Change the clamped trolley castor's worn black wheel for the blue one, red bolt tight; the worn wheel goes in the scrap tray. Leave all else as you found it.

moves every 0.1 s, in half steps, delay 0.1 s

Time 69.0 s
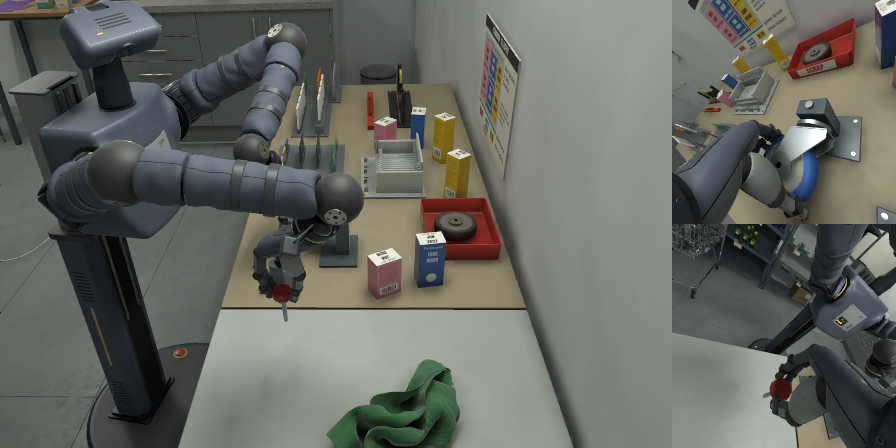C533 R476654436500600500413500549026t515525624i524565626m507566625r490543556l478542551e424597436 L478680533499600500425499434096t515512623i521400625m504399625r487404622l472404607e472598587

Lt500503498i500496499m500495499r500495500l500496498
Lt500508495i500488494m500491496r500486496l500488493
Lt500505497i500491495l500491494
Li500494497m500494498l500493495
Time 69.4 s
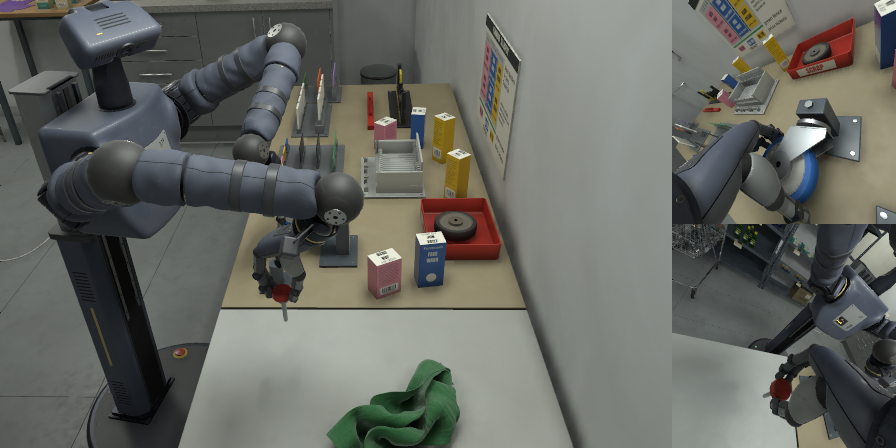C533 R476654436500600500413500549026t515525624i524565626m507566625r490543556l478542551e424597436 L478680533499600500425499434096t515516621i521393623m504393624r487396622l472399604e472598587

Lt501500500l500495497
Lt500500501m500499500
hold
Lt499500500
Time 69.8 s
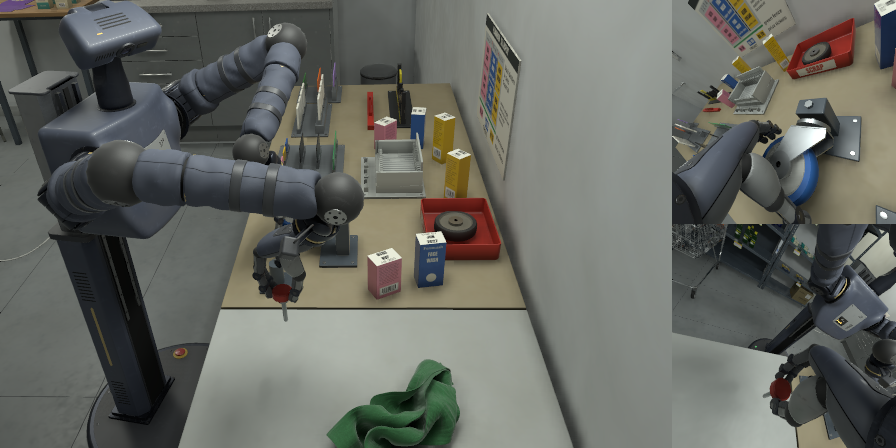C533 R476654436500600500413500549026t515525624i524565626m507566625r490543556l478542551e424597436 L478680533499600500425499434096t516519619i521387620m504387622r487387618l472390598e472598587

hold
hold
R500500513 L500496500
R501500528500502500500e496506492 L500490500
R498498552e494510488 L500478503
